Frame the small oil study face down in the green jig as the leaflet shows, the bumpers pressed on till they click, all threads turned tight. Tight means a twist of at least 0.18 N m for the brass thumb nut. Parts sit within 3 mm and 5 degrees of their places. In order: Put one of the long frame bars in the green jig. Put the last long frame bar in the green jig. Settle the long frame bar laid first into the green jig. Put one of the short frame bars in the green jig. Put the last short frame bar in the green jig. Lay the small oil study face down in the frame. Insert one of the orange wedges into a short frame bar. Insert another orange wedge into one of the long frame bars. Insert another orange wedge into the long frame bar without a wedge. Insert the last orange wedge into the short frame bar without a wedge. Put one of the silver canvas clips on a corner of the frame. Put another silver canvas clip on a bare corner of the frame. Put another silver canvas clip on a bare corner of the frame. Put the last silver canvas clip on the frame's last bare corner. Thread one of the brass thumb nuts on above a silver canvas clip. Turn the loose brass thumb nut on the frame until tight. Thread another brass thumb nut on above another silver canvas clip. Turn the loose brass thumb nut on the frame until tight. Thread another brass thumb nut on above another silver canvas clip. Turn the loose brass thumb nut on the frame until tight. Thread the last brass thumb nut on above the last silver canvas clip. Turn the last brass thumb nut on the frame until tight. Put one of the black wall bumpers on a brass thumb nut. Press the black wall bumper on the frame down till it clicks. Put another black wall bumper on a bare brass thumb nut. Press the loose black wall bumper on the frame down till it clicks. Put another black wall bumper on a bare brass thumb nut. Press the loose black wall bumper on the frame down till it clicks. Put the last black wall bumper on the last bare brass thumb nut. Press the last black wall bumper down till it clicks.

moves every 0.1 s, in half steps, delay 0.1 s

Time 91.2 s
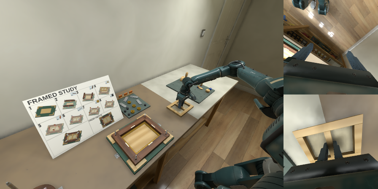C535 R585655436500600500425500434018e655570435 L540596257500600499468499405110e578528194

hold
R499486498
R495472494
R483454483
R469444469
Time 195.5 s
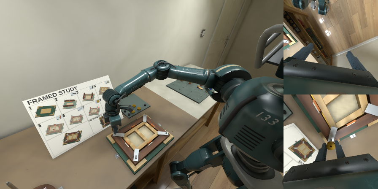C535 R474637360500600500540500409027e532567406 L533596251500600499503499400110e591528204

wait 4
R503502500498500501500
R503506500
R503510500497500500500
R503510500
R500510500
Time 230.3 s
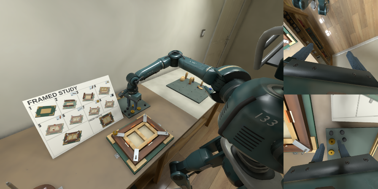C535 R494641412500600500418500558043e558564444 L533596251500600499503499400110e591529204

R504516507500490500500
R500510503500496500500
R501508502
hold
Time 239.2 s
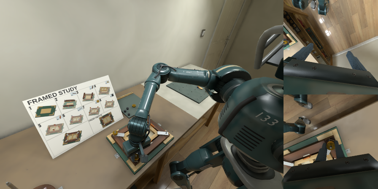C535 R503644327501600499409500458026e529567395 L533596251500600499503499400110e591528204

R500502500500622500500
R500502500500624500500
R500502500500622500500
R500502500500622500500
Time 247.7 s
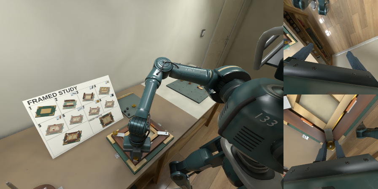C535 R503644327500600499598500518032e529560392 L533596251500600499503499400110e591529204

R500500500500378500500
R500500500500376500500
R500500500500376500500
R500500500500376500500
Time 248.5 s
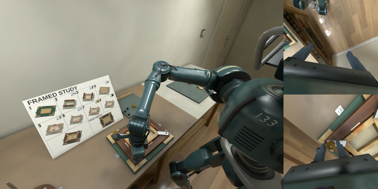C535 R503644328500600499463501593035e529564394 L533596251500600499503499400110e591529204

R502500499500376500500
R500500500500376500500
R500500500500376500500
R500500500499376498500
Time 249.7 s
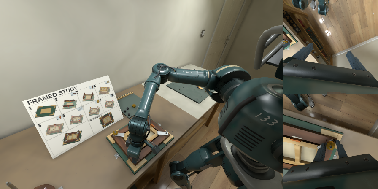C535 R504644327500600499489499401035e529568395 L533596251500600499503499400110e591528204

R500500500500376500500
R500500500500378500500
R500500500500386500500
R500500500500426500500
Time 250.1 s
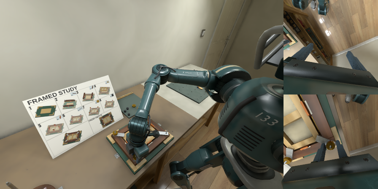C535 R503644328500600499570499429035e529569396 L534596251500600499503499400110e591528204

R500500500500470500500
hold
hold
R500500500500550500481e499494498
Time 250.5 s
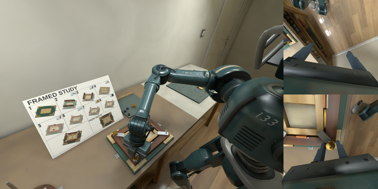C535 R503644328500600499584499446035e529570396 L533596251500600499503499400110e591528204

R500500500500598500500
R500500500500620500500
R502500499500624500500
R500500500500624500500e501494494
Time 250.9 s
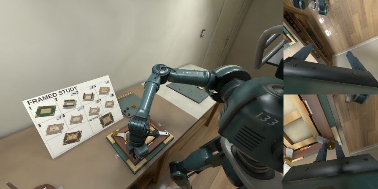C535 R503644328500600499544499410026e529569396 L533596251500600499503499400110e591528204

R500500500500624500500
R500500500500624500500
R500500500500624500500
R500500500500624500500e499494496
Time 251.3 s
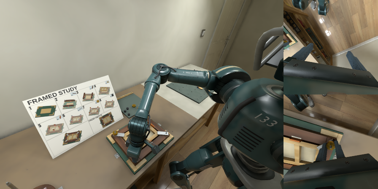C535 R503644328500600499448499415025e529568395 L533596251500600499503499400110e591529205

R500500500500624500500
R500500500500624500500
R500500500500622500500e500490497
R500500500500624500500
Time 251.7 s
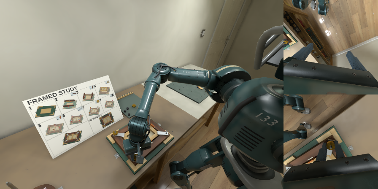C535 R503644328500600499403500475025e529567395 L533596251500600499503499400110e591529204

R500500500500622500500
R500500500500624500500
R500500500500624500500
R500500500500624500500
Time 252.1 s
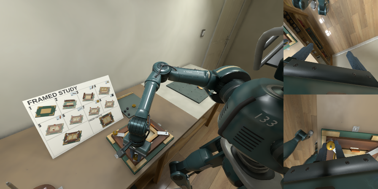C535 R503644328500600499427501568025e529565394 L533596251500600499503499400110e591529205

R500500500500622500500e499488493
R500500500500624500500
R500500500500624500500
R500500500500624500500
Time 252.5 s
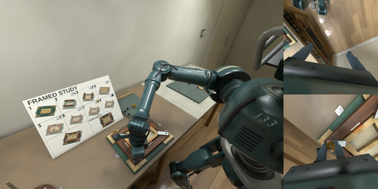C535 R503644328500600499506501600025e529563394 L533596251500600499503499400110e591529205

R500500500500622500500
R500500500500622500500
R500500500500624500500e501486494
R500500500500626500500
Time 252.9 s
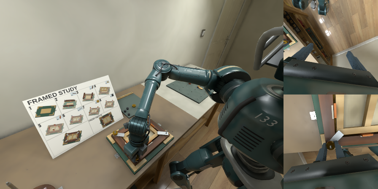C535 R503644328500600499574501568025e529562393 L534596251500600499503499400110e591529205

R500500500500616500500
R500500500500574500500
R500500500500530500500
hold
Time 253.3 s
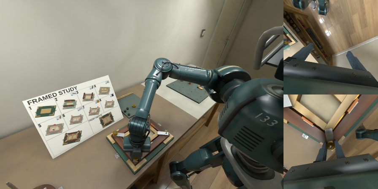C535 R503645328500600499600500498025e529560392 L533596251500600499503499400110e591529204

hold
R500500500500450500510
R500500500500402500509
R500500500500378500500
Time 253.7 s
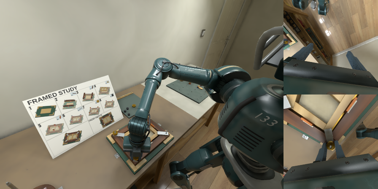C535 R504645327500600499598500519034e529561393 L533596251500600499503499400110e591529204

R500500500500378500500
R500500500500376500500
R500500500500376500500
R500500500500376500500e500502500
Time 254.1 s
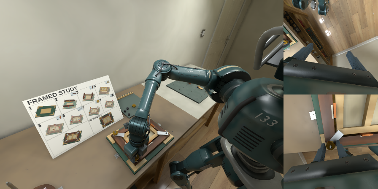C535 R503644327500600499548501588034e529564394 L533596251500600499503499400110e591529204

R500500500500378500500
R500500500500378500500
R500500500500378500500
R502500499500378500500
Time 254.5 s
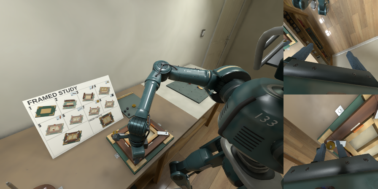C535 R503645328501600499462501592034e529565394 L533596251500600499503499400110e591529204

R500500500500378500500
R500500500500378500500
R500500500499376498500
R500500500499376498500
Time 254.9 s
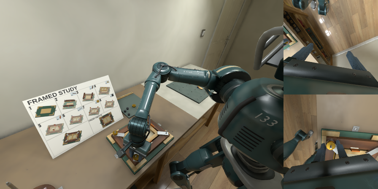C535 R503644327500600499405500530034e529567395 L533596251500600499503499400110e591529204

R500500500500376500500e500502500
R500500500498376501500
R500500500500376500500
R500500500500378500500
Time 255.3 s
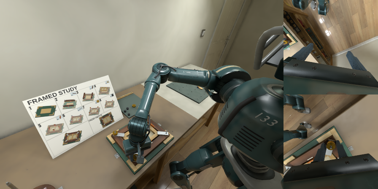C535 R504644327500600499411500454034e529567395 L533596251500600499503499400110e591529204

R500500500500376500500
R500502500500378500500
R500500500500378500500
R500500500500376500500e499498496
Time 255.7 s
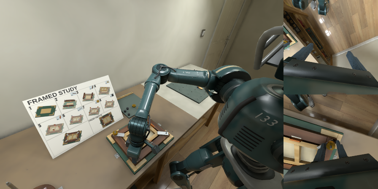C535 R503645328500600499490499400034e529569396 L534596251500600499503499400110e591529204

R500500500500376500500
R499500498500378500500
R500500500500386500500
R500500500500426500500
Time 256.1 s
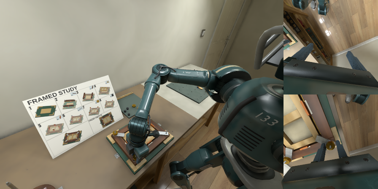C535 R503645327500600499571499429034e529569396 L533596251500600499503499400110e591529204

hold
hold
hold
R500500500500548500481
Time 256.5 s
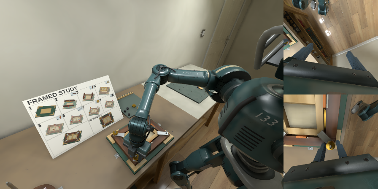C535 R503645328500600499585499447034e529569396 L533596251500600499503499400110e591529204

R500500500500598500500
R500500500500622500500
R502500499500624500500e500492497 Le501500502
R502500499500622500500
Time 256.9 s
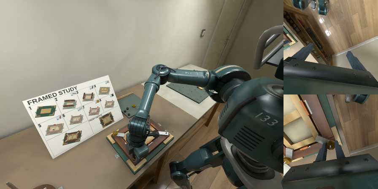C535 R503645328500600499534499406026e529569396 L533596251500600499503499400110e591529205

R502500499500624500500
R502500499499624498500
R502500499499624498500e499496496
R502500499500622500500
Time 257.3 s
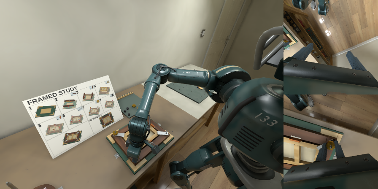C535 R503645328500600499458499409025e529568395 L533596251500600499503499400110e591529205

R502500499500622500500
R502500499500624500500
R502500499499624498500e499494496
R502500499499624498500
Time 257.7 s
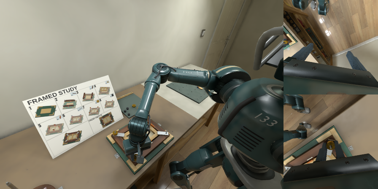C535 R503645328500600499403500475025e529567395 L533596251500600499503499400110e591529205

R502500499500624500500
R502500499500624500500
R499500498500624500500e499490493
R499500498500624500500
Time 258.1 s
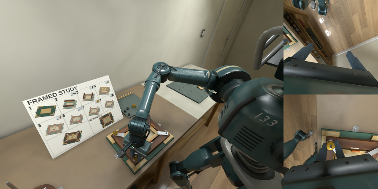C535 R503645328500600499426501568025e529565394 L533596251500600499503499400110e591528205

R500500500500624500500
R500500500500624500500
R500500500500622500500
R500500500500624500500
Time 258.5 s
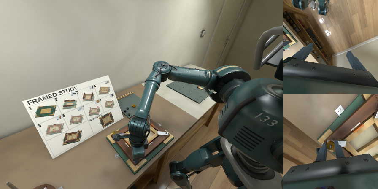C535 R503645328500600499494501600025e529564394 L533596251500600499503499400110e591529205

R500500500500624500500e501486494
R500500500500624500500
R500500500500622500500
R500500500500624500500
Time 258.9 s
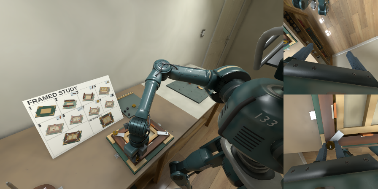C535 R503645327500600499574500567025e529562393 L534596251500600499503499400110e591529205

R500500500500616500500
R501500502500574500500
hold
R500500500500506500500
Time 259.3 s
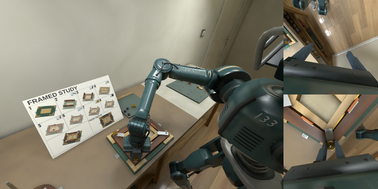C535 R503645327500600499600500499025e529561392 L533596251500600499503499400110e591529205

hold
hold
R500500500500450500510
R500500500500400500509
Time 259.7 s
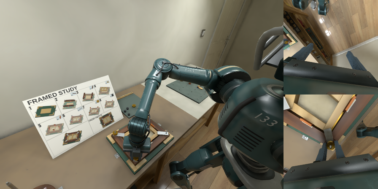C535 R503645327500600499600500496025e529561392 L533596251500600499503499400110e591529205

R500500500500378500500
R498500501500378500500e500506503
R500500500500378500500
R500500500500378500500
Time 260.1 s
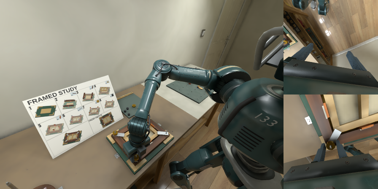C535 R503645328500600499566500575034e529563393 L533596251500600499503499400110e591528205

R500500500500376500500
R500500500500376500500
R502500499500378500500
R500500500500376500500
